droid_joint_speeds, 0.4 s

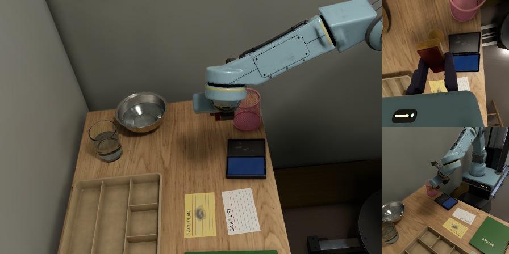R joints -12 39 -7 74 -52 86 -97, 651 -17 927, 0 -50 -86, -100 4 -3, 29. Torso joints 377. Camera 684 770 1659, 6 -71 -70, -99 4 -12

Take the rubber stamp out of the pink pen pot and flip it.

[-0.41, 0.64, -0.28, -0.49, -0.49, 0.35, 0.15, 1.00, 0.000]
